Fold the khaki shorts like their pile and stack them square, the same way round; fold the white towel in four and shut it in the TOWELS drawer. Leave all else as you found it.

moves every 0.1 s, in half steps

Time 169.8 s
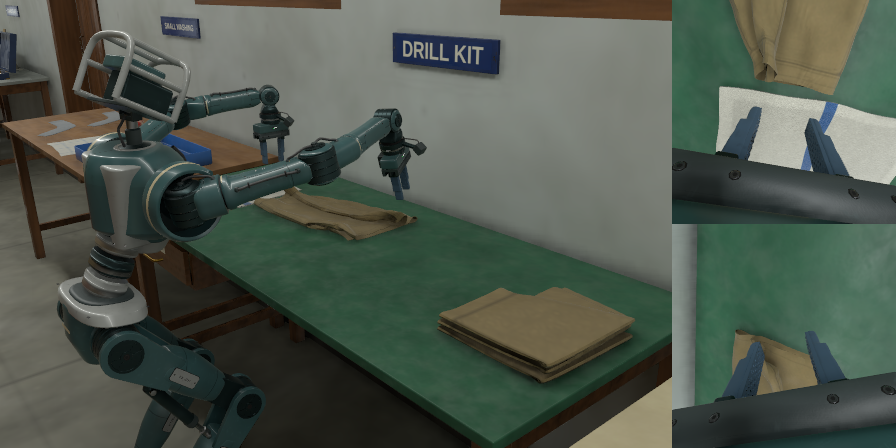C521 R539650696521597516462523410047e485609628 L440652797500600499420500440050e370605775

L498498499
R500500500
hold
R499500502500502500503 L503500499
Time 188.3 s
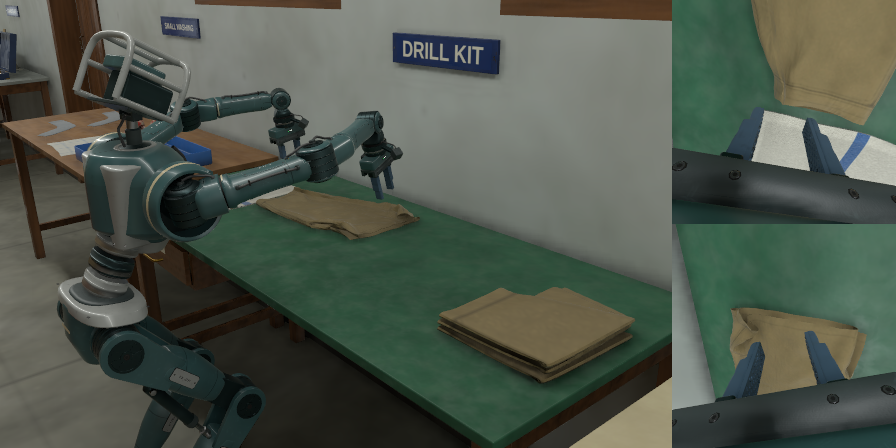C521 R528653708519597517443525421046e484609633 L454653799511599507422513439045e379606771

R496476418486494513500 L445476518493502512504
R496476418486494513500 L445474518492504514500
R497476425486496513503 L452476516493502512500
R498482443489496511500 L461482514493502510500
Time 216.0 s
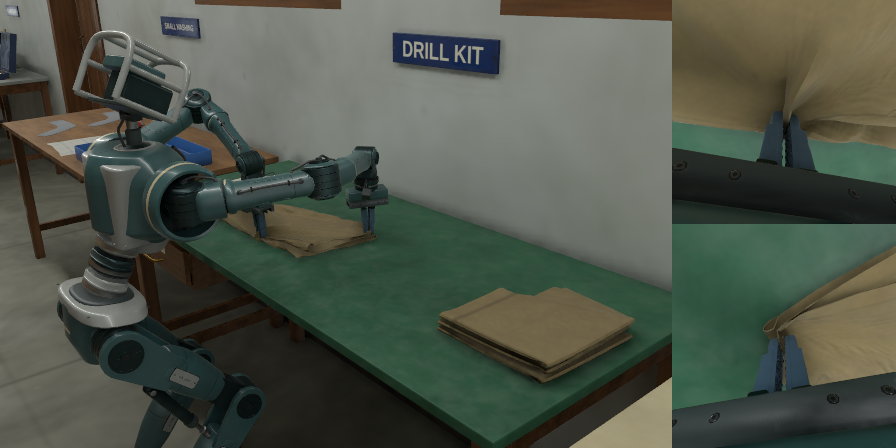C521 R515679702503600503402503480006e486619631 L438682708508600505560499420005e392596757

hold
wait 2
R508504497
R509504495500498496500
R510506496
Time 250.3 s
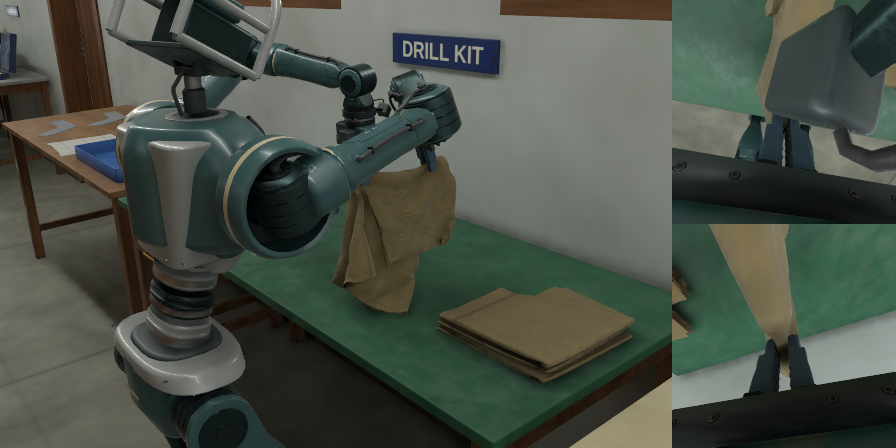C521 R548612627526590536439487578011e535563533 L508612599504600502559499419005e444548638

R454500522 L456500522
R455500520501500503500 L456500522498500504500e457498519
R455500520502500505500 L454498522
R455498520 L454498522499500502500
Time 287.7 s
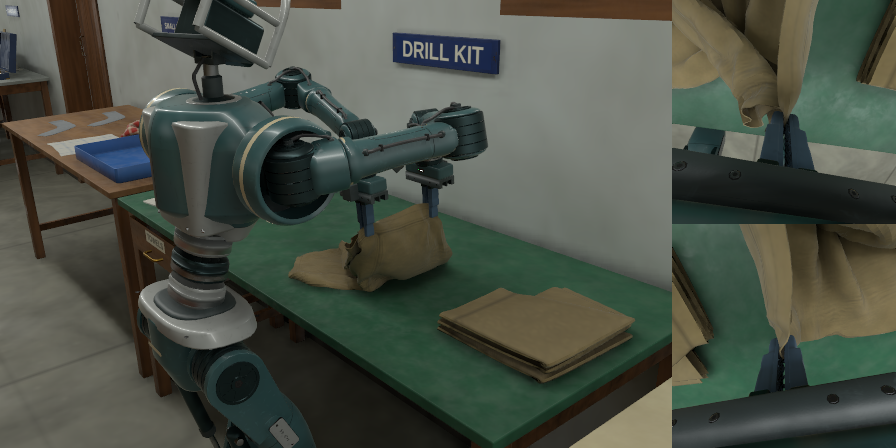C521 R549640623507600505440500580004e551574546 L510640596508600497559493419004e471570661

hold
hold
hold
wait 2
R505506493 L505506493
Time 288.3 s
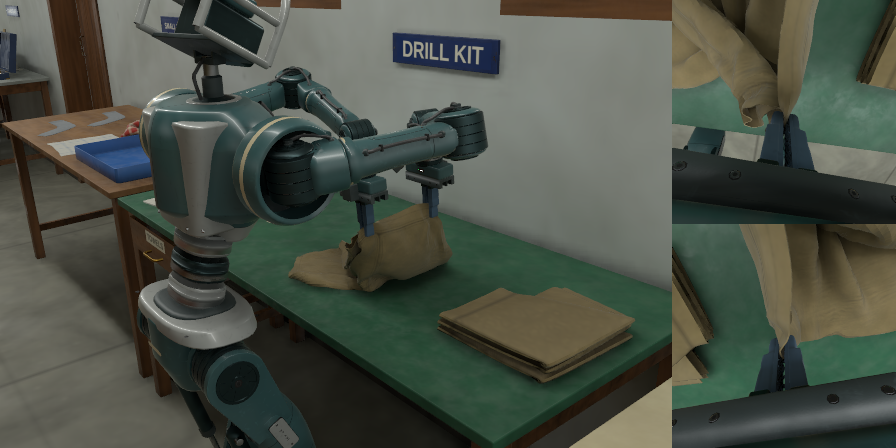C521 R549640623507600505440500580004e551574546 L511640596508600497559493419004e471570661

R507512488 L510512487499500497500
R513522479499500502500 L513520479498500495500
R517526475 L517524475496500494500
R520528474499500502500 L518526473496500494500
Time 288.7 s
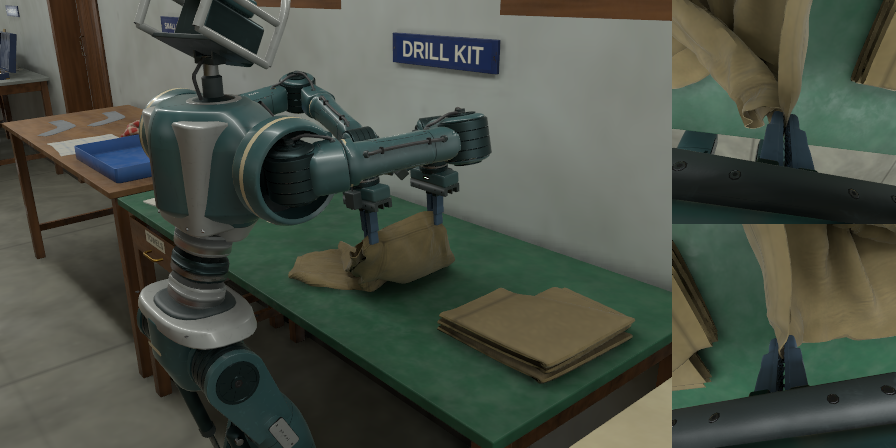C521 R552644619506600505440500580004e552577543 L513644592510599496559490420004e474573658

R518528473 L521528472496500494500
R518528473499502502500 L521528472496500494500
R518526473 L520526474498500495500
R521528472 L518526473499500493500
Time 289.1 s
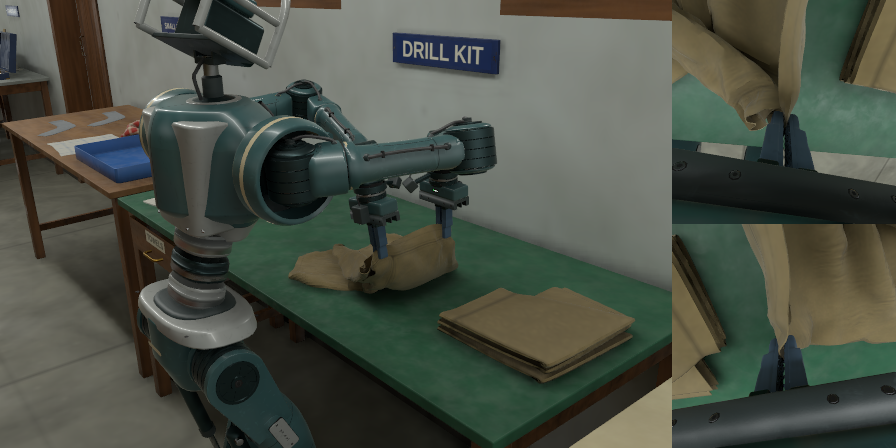C521 R556649614505600504441500581004e554580537 L517649587514599494558487420004e477578653

R518528473497500501500 L519526471497500492500
R518528473 L519526471496500494500
R519528476 L520528474496500494500
R516532477 L516532477
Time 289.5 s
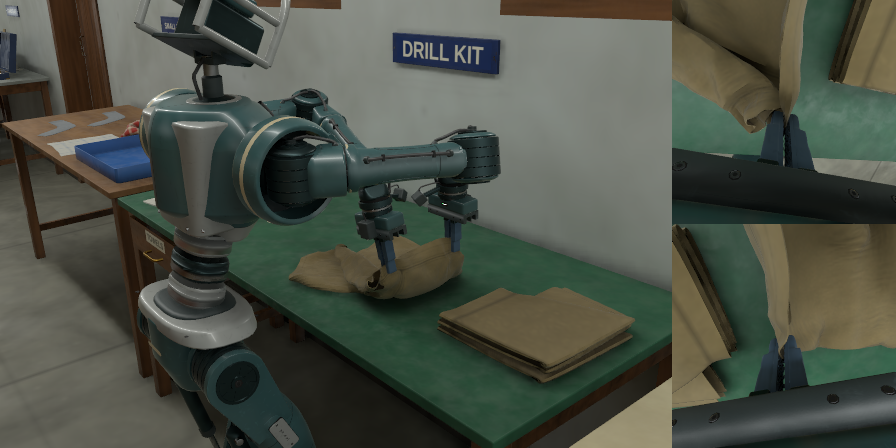C521 R560656608505600503441500581004e555583533 L522656580519598492558482420004e480582648

R513536479 L513534479497502497500e511514479
R512538481e501514487 L512536481498502495500e508518482
R512538481 L512536481e509522480
R513536484 L512536481497500497500e506526481
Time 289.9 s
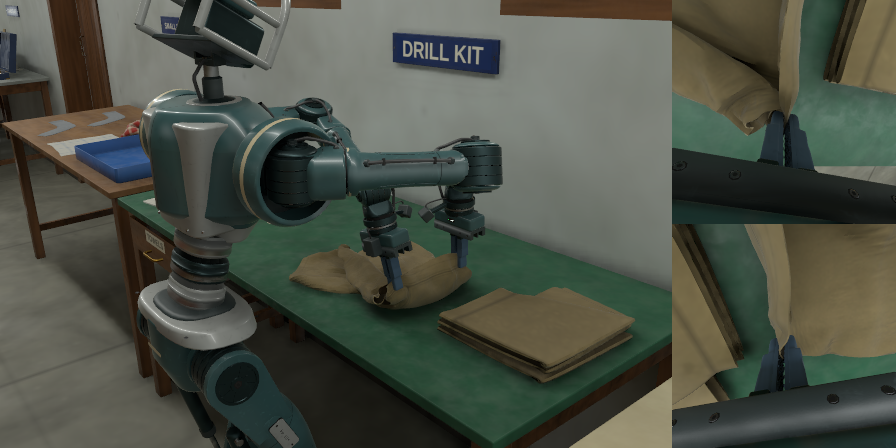C521 R563664603505600503441500581004e555586530 L525664576521597491556480420004e482587643

R512538481 L513536484497498497500e507524479
R513536484 L512536481e504526480
R510540482 L512538483499500497500e504530480
R511538485 L511538485e505524478
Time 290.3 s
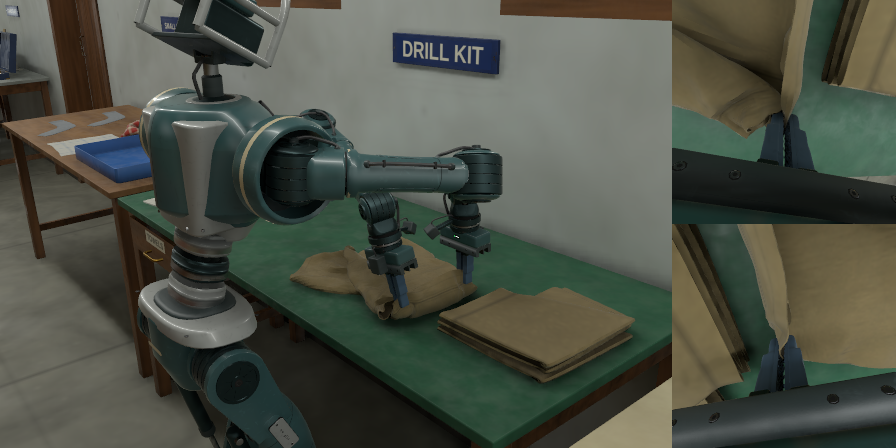C521 R566673600505600503441500581004e555590529 L528673572523597490557478420004e483592639

R510538487 L509538489499500497500e503522482
R506532492 L507530490e499524487
R502524494 L505522493e500516489
R501512498 L502514496e501508494
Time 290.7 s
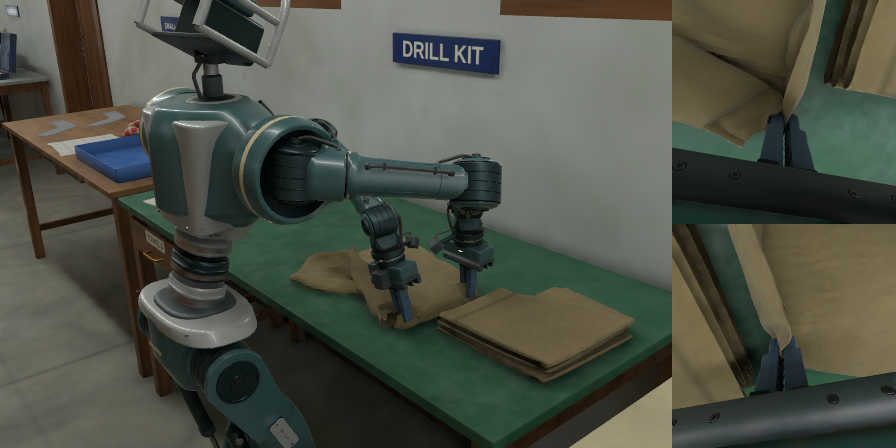C521 R567680598505600503441500581004e555593529 L529679570523597489556478420004e484597635

R501504498
hold
hold
L502500501
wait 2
R500502500499500502500
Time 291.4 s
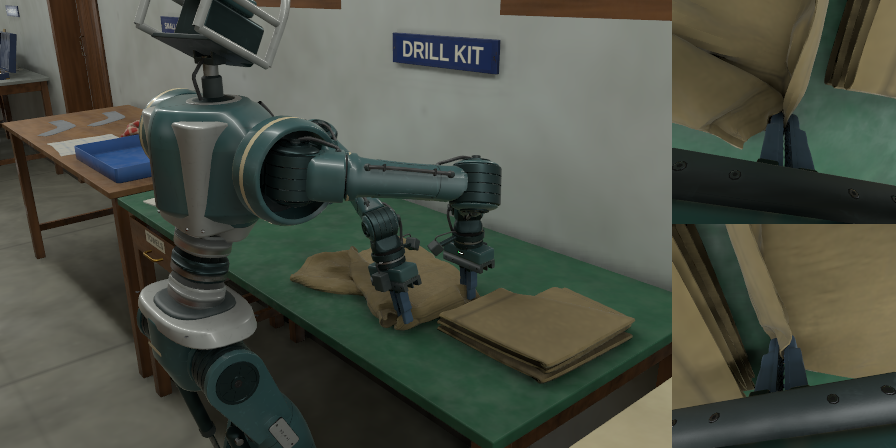C521 R568680597505600503441500581004e555593528 L529680570523597490556478420004e484597635

R500502500499500502510 L501502503
R499502502499502502503
R502500501499502502517 L502502501500500500519
L502502496
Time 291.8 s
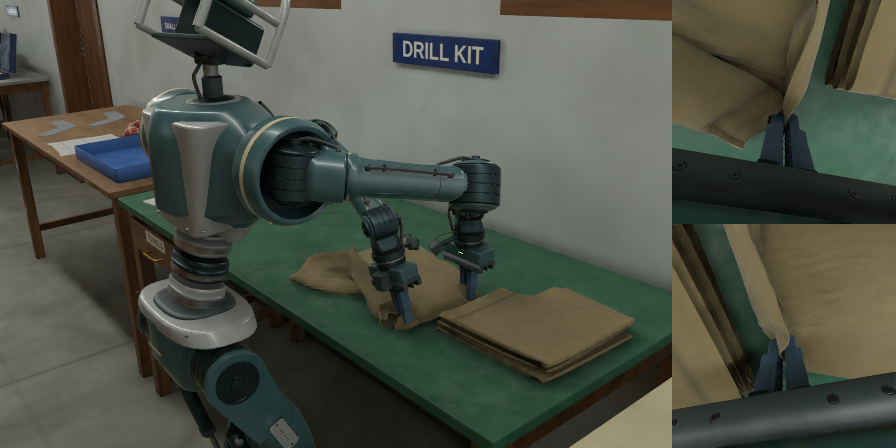C521 R567680598503600503441500581008e554594529 L529680570523597490556478420007e484597635

R504500495500500500525 L502500496500500500526
L502498496e497508501
Le497512503
R500500500
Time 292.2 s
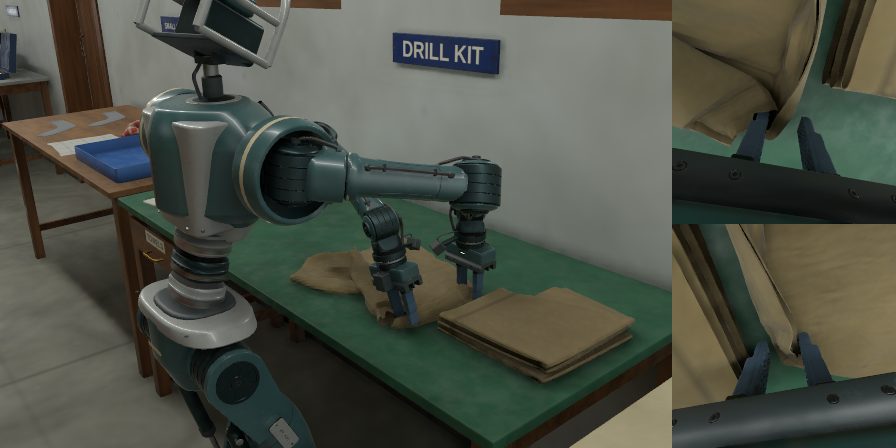C521 R568680597503600503442500581033e554594528 L530680570523597490556478420033e483599635

hold
hold
hold
L502502501
hold
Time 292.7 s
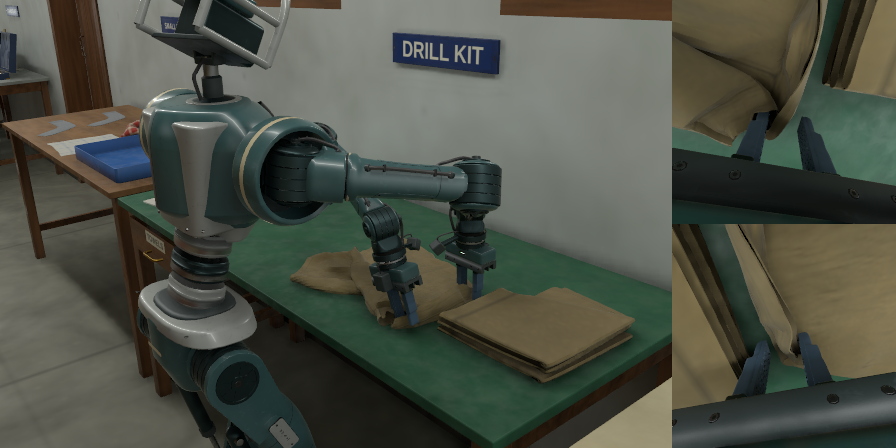C521 R568680597503600503441500581033e555594528 L530680570524597490556478420033e483599635

hold
hold
hold
R500478500500500500503 L500480500
R502454501501500498506 L498456499500500500505
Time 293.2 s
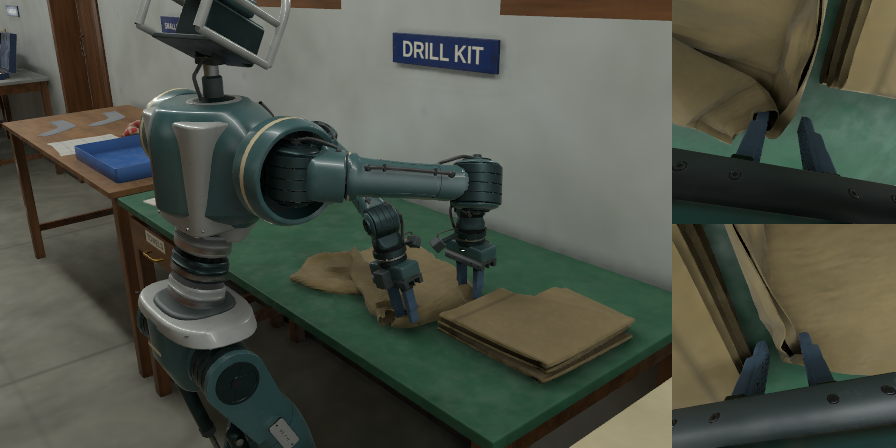C521 R568677597504600503441500581038e555593528 L530677570523597490556478420033e483598635

R502430501 L499432502
R500420496500498500500 L495420507500502500506
R497438488500494500500 L473438532502504501500e490454544
R494470478500490500500 L452466562503508503507e475464570
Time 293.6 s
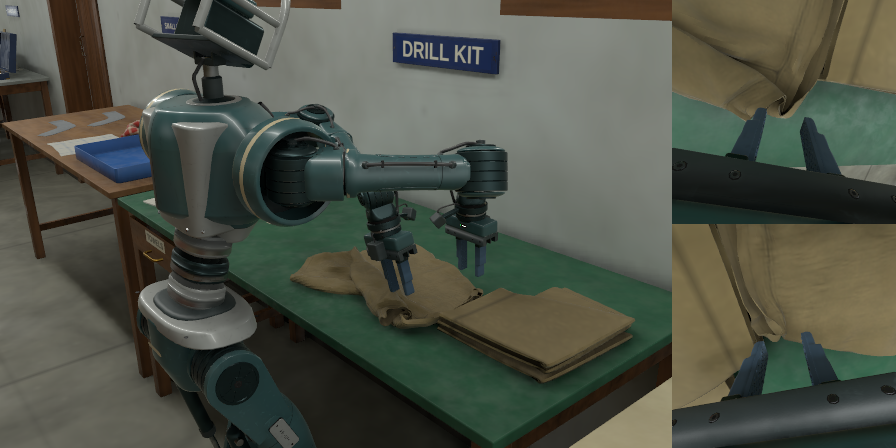C521 R568664596504600503440500580039e556586523 L527664572524597490555478420039e483589641

R492486473499490502500 L441482577503510503500e464472580
R492488473499490502503 L440484579503510503500e460472579
R490488472499490502500e499494471 L438484578504510506500e454474576
R492488473497490501500e502492486 L439482576504510506500e448474571
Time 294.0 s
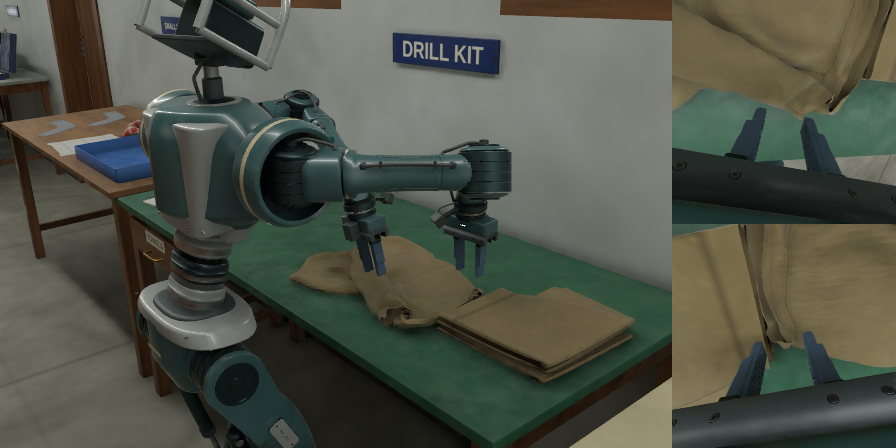C521 R566660589503600503433500574042e555584517 L513658591520598490549481415040e474584658

R493484475500490500500 L441480577505510504500e446470566
R490488472500490500500 L438484578504510506503e437476567
R492486473500490500500 L440480579504510506500e432474562
R490488472497490501500 L440482579504510506500e424478561
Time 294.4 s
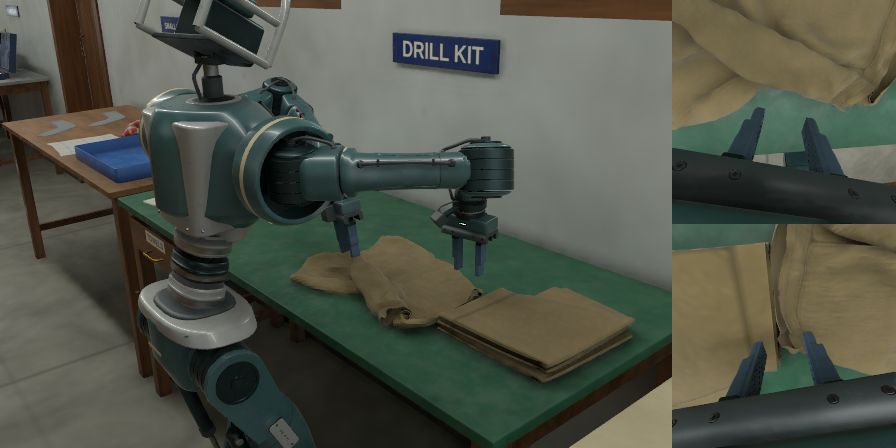C521 R564657583503600503427500569042e555581511 L499654608516598491543485411043e460578673

R492486473499490502500 L440480579505510504500e421474553
R491490470499490502503 L438484578504512506500e414478548
R492486473499490502500 L441480577504510506500e406478547
R491486475497490501500 L438480578505510504500e398484541
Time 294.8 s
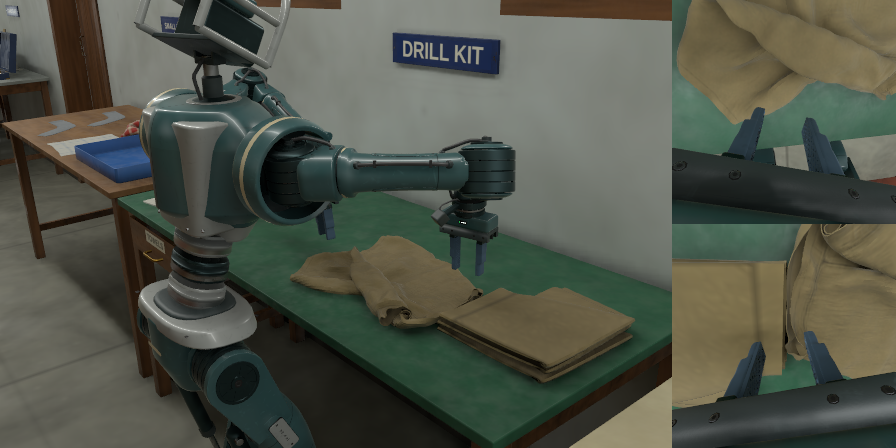C521 R562654577502600502422500563045e554580504 L486650624512599493536489407043e441573684

R491486475497490501500 L439480576503510503500e393486533
R490488472499490502500 L441480577504510506503e391490525
R493486471500490500500 L441480577504510506500e392496515
R493486471500490500500 L440480579505510504500e387500506
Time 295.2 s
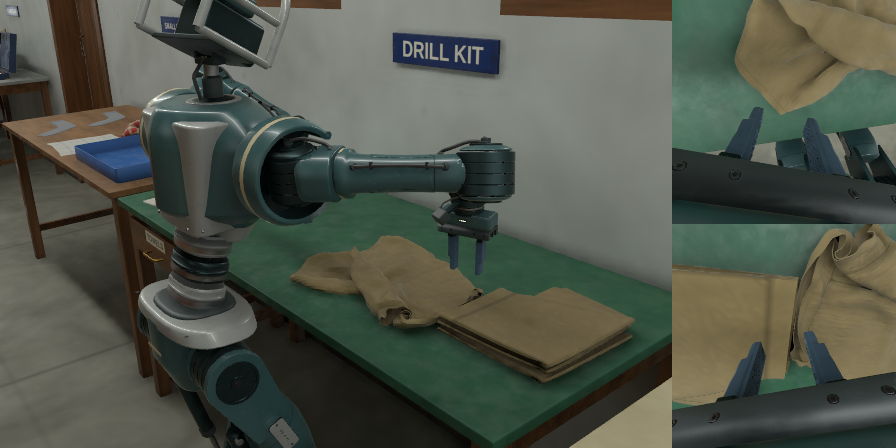C521 R560651571502600502418500557045e552579498 L472646641509599494529492405046e416571690

R491486475499490502503 L438480578505510504500
R491486475499490502500 L438480578504510506500
R492486473498490499500 L440480579504510506500
R492488473498490499500 L440480579505510504503
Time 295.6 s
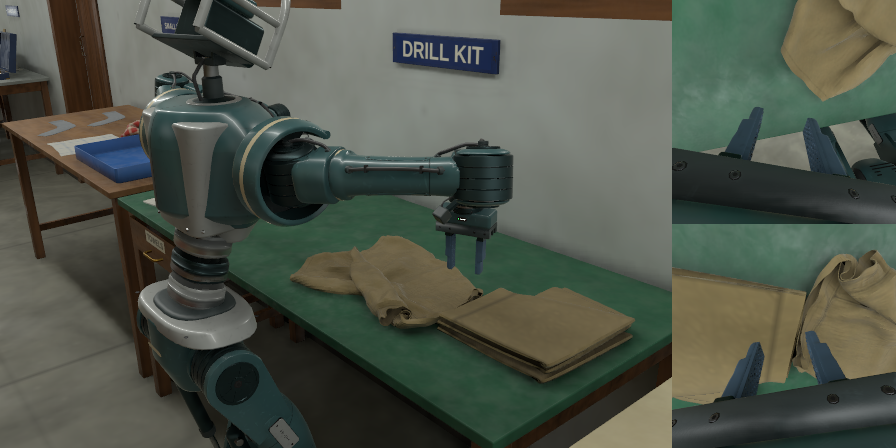C521 R559648565501600501414500550048e550578492 L459641657506600496521495402046e391574688

R492488473499490502500 L440480579505510504500
R492486473499490502500 L440480579504510506500
R492486473499490502500 L440478581504510506500
R491488475499490502500 L441478577505508504500
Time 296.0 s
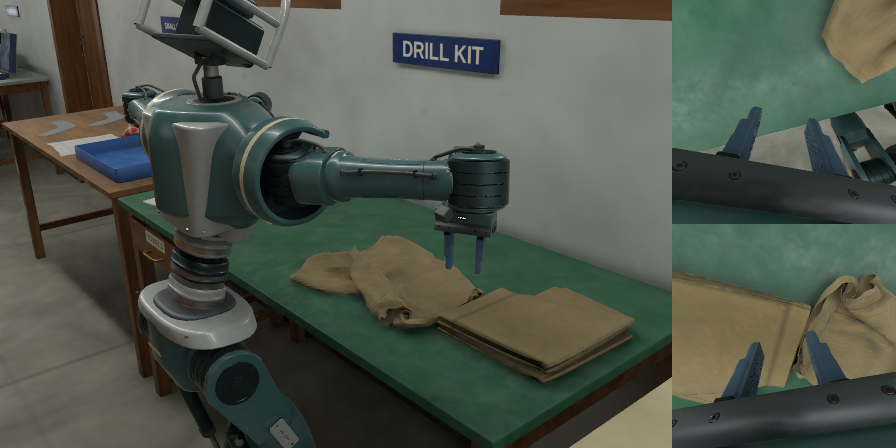C521 R557646559500600501410500544048e547578486 L446637674503600498514497401049e372582681

R493490480500492500500 L452484562505508504500
R496492485500494500500 L467488547
R499496491 L485494526503502503500
L494498508
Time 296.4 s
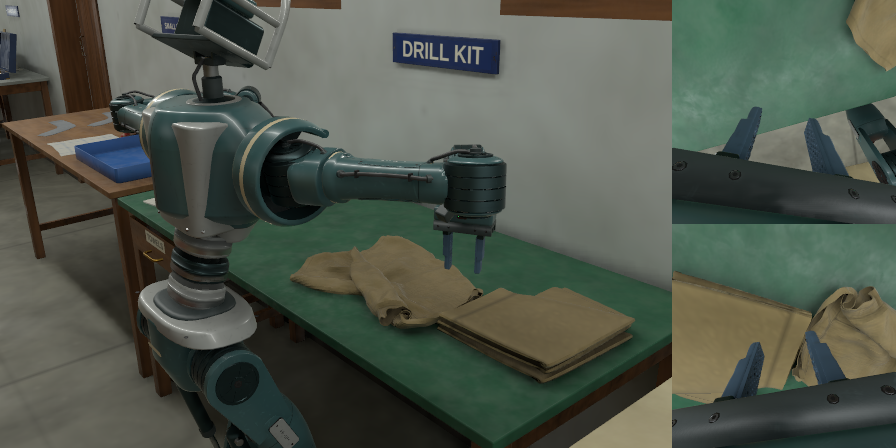C521 R556644556500600501408500540048e545578482 L439635682501600499511499401049e365585677

R500500500 L499500502
L500500500500500500500
hold
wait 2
R495502502498496499500 L509504495500506500500
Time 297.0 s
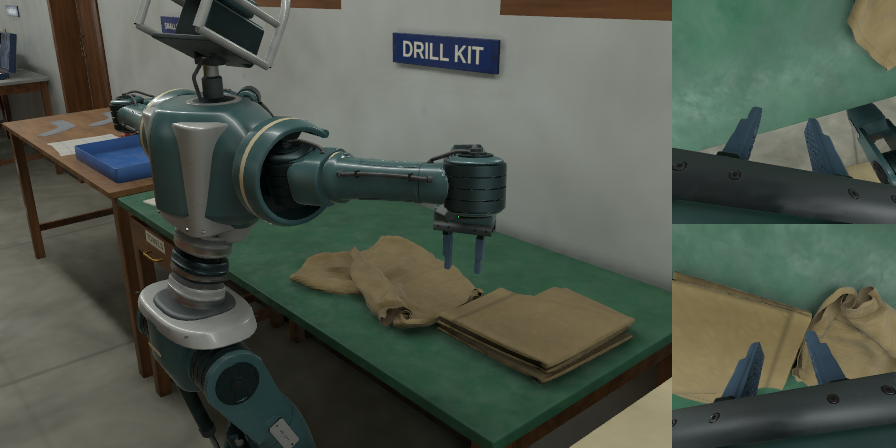C521 R556644556500600501408500540048e545578482 L439635682501600500511500401049e365585677

R491504505498492499500 L518508488500514500500
R485508509500490500500 L528512481500524500500
R481510509502488501500 L534514476500530500500
R478510510500484500500 L536516472500532500500
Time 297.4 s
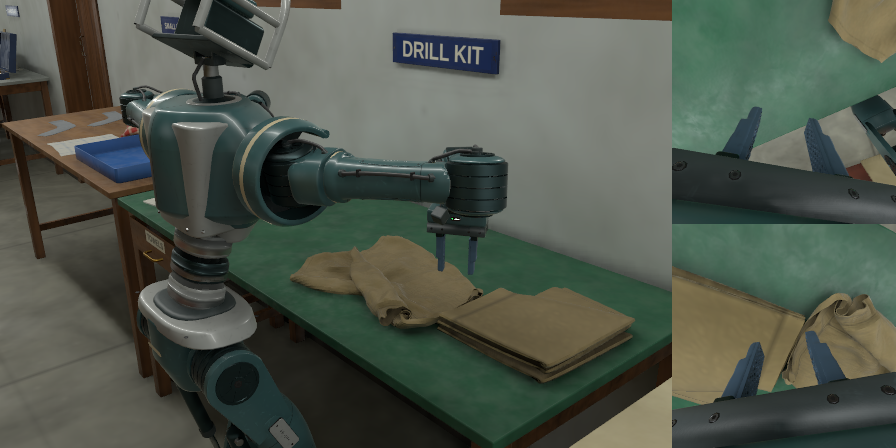C521 R552646558500600500405500532048e546579484 L446638677500600500491500400049e371582680

R480510511500484500503 L536516472500532500500e542478520
R479510513500486500500 L537516474500532500500e543474521
R480510511500486500500 L538516473500532500500
R480510511499484502500 L536516472500532500500
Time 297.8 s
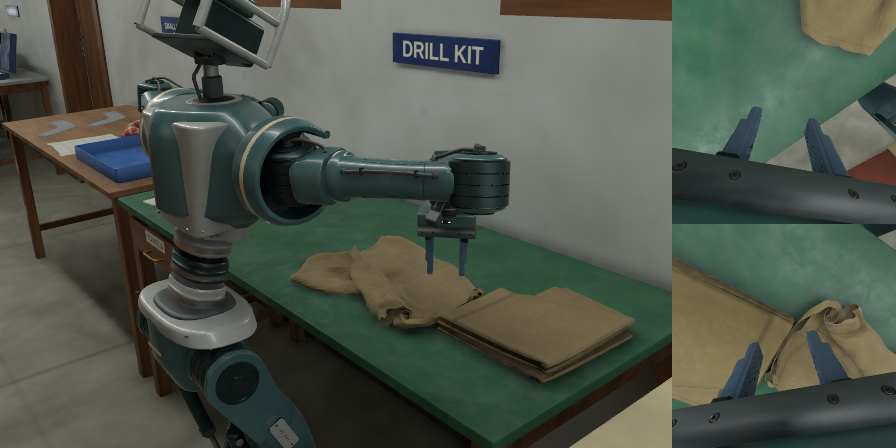C521 R548648561500600500402500521051e547579486 L454641671500600500467500406049e380577685

R480510511499484502500 L536516472498532499500
R478510510500484500500 L538516473498530499500
R478510510500484500500 L538518473500530500500
R480510511500486500500 L538516473501532498500
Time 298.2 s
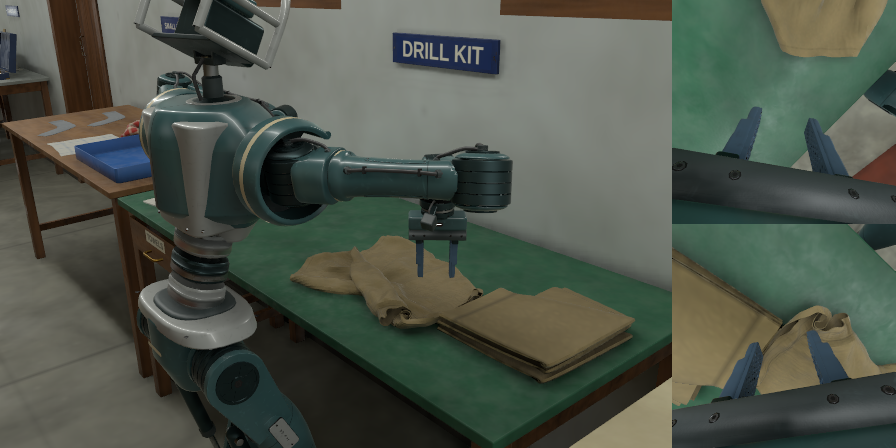C521 R544650563500600500401500510051e549579490 L461645666500600500448500414049e392574689

R479510513502486501500 L536516472499532497500
R479510513502484501500 L535516474498532499500
R480510511500484500500 L537516474500532500500e559488505
R478510510500486500500 L538516473500532500500
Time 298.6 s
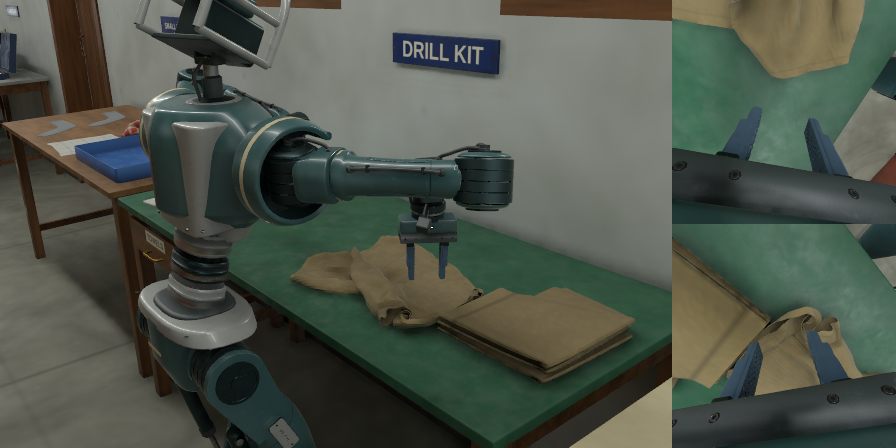C521 R539653566500600500400500497051e550580493 L470649660500600500427500432049e404572690

R478510510500486500500 L536516472500532500503
R480510511500486500500 L536516472500532500500
R480510511500484500500 L536516472500532500500
R480510511500484500500e507496525 L538516473499530497500
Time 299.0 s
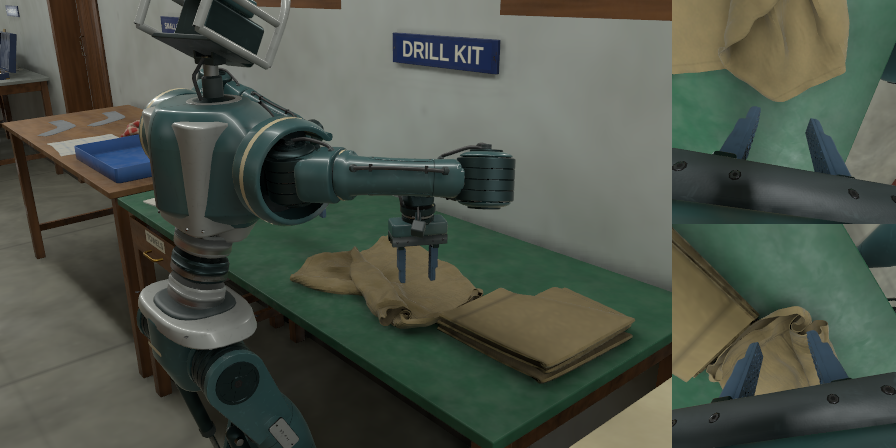C521 R534655568500600500401500486051e552581497 L478652654500600500412500452052e417572690

R479508513500484500500 L537516470499532497500
R479508513500486500500 L536516472500532500500
R478510510500486500500 L536516472500532500500
R481510509500484500500 L538516473500532500500
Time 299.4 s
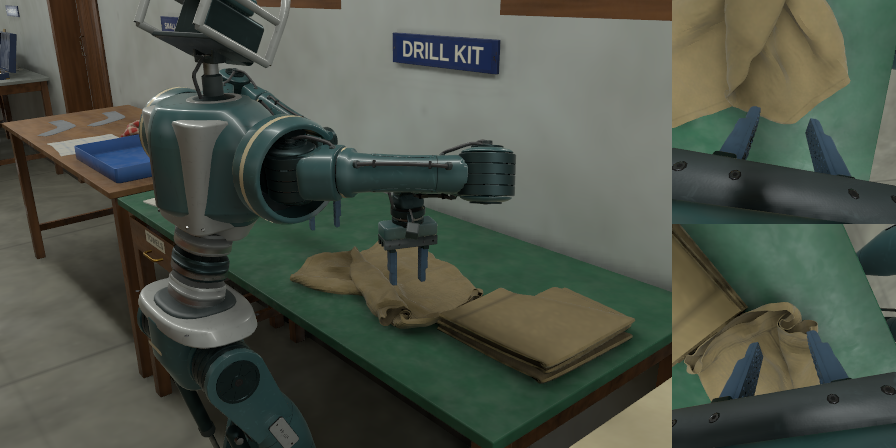C521 R530657571500600500403500475051e553581502 L486656648500600500403500474052e429573688

R480510511500484500500 L536516472500532500500
R480510511500486500500 L536516472500530500500
R477510512501486503500 L536516472499532497500e544504484
R477510512501484503500 L538514473499532497500
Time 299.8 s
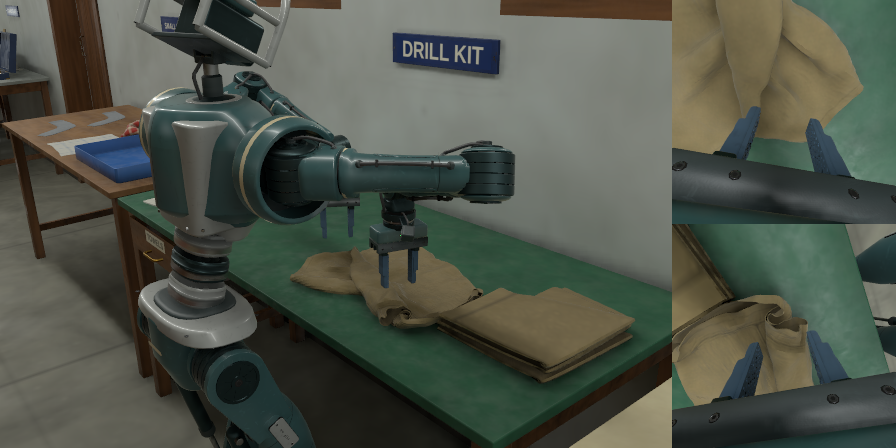C521 R525659573499600500407499464051e554582507 L494659642500600500400500498052e440575685

R480508511500484500503 L535514474500530500500
R485506509500488500500 L528512479500524500500
R489506506500492500500 L520510484500518500500
L510504491500510500500
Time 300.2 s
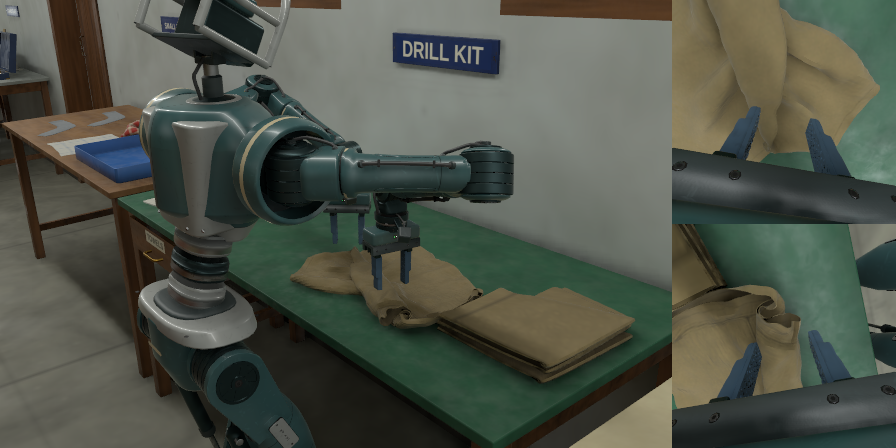C521 R522660575500600500410500456054e555583511 L499662638500600500401500514052e448577681

hold
R500500500
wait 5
L499502502
hold
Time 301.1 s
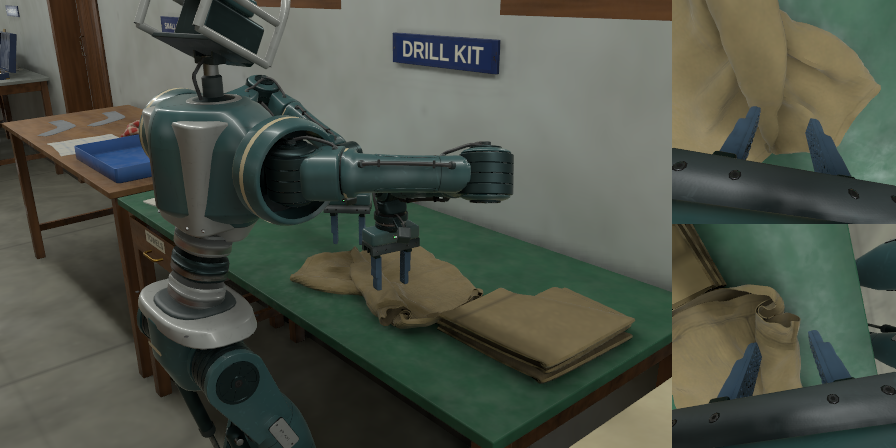C521 R522661575500600500410500456054e555583511 L500662638500600500401500515052e448577681

hold
hold
R500502500 L498500504500492500500
R499502502500504500500 L497500507500484500500
